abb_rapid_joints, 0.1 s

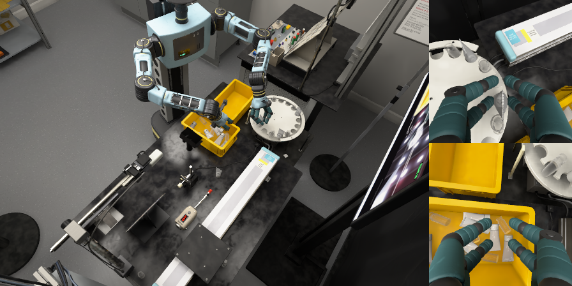R joints 96 34 -99 77 118 -71 14, 556 -90 928, -2 44 -90, 92 36 15, 23, tips 18 -20 131, 19 20 131, -19 20 131, -19 -20 131. L joints 90 23 -87 76 66 -66 136, 669 67 958, 56 -13 -82, -19 -98 3, 6, tips 19 12 129, 19 -10 128, -19 -17 131, -19 18 131. Torso joints 632. Base. Camera 1170 -691 2110, -40 35 -85, 60 80 5
T_ROB_R: MoveAbsJ [96.5,34.3,-98.6,76.6,117.5,-70.5,14.2], vmax, fine, tool0;
T_ROB_R: g_MoveTo 23.5;
T_ROB_R: Set_thumb [18.4,-19.7,131.4];
T_ROB_R: Set_index [18.6,19.9,130.9];
T_ROB_R: Set_middle [-18.6,19.6,131.0];
T_ROB_R: Set_ring [-18.6,-19.7,130.8];
T_ROB_L: MoveAbsJ [90.1,23.4,-86.6,75.5,65.9,-66.3,135.8], vmax, fine, tool0;
T_ROB_L: g_MoveTo 6.5;
T_ROB_L: Set_thumb [18.6,12.4,129.3];
T_ROB_L: Set_index [18.6,-10.2,128.1];
T_ROB_L: Set_middle [-18.6,-16.8,130.8];
T_ROB_L: Set_ring [-18.6,17.8,130.9];
Set_torso [632.4];
Set_base [0.0,0.0,0.0];

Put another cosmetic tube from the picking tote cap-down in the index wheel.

T_ROB_R: MoveAbsJ [96.4,31.8,-98.8,72.7,119.1,-74.3,14.2], vmax, fine, tool0;
T_ROB_R: g_MoveTo 28.3;
T_ROB_R: Set_thumb [18.4,-23.7,131.4];
T_ROB_R: Set_index [18.6,23.9,130.9];
T_ROB_R: Set_middle [-18.6,24.6,131.0];
T_ROB_R: Set_ring [-18.6,-23.7,130.8];
T_ROB_L: MoveAbsJ [90.1,23.4,-86.6,75.5,65.9,-66.2,135.6], vmax, fine, tool0;
T_ROB_L: g_MoveTo 6.1;
T_ROB_L: Set_thumb [18.6,12.3,129.3];
T_ROB_L: Set_index [18.6,-10.1,128.0];
T_ROB_L: Set_middle [-18.6,-7.6,127.6];
T_ROB_L: Set_ring [-18.6,9.9,128.2];
